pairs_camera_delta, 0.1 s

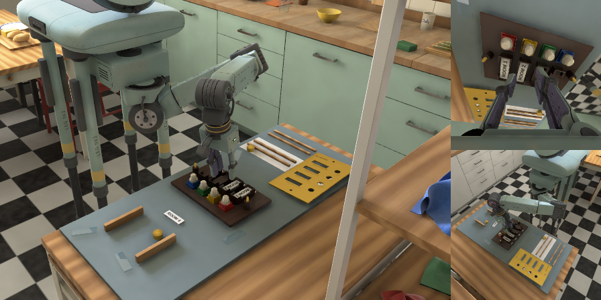R -3 53 1182, 10 74 66, -84 -29 46, 36. Base. Camera 770, 1 -85 -53

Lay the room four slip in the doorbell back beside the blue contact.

position x=-33 y=+8 z=-20 rotation rx=-2.4 ry=-17.4 rz=-9.8 | base forward=+0 left=+0 turn_left=+0.0
